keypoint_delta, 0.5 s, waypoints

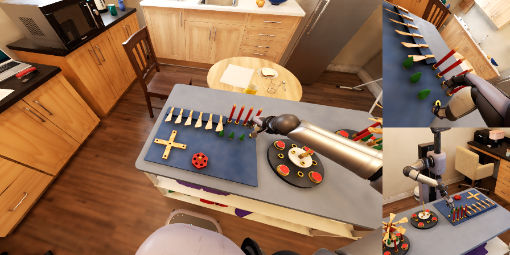R 275 516 358, -3 100 0, -5 0 100, 37, tips 13 14 104, 20 64 106, 5 64 106, -8 34 55. Base. Camera 607, 0 81 59, 100 0 0

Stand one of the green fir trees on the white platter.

R471511507507501495510501504t500500500i500499500m500500500r500500500 B500500500
